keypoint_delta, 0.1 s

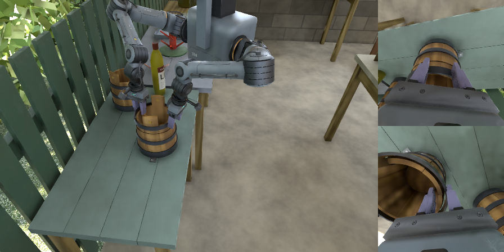R -242 781 1006, 0 100 -1, -90 0 44, 30. L -73 780 920, -20 98 9, -45 -1 -89, 56. Base. Camera 970, 0 66 75, 100 1 0

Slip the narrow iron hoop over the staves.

R503503498501499500508500496 L498502501497500506494500497 B500500500
